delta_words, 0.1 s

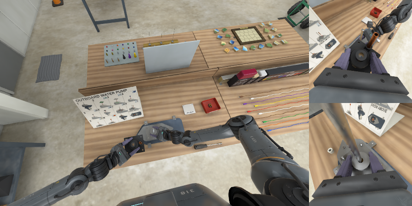R -9 887 109, -72 64 26, 33 0 94, 50. L -121 695 10, 58 64 50, 65 0 -76, 59. Base. Head -12 69. Camera 967, 0 93 36, 100 0 0

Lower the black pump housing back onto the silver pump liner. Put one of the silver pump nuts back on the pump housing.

R tipaway 0 open 17 L right 0 tipaway 0 close 10 B500500500
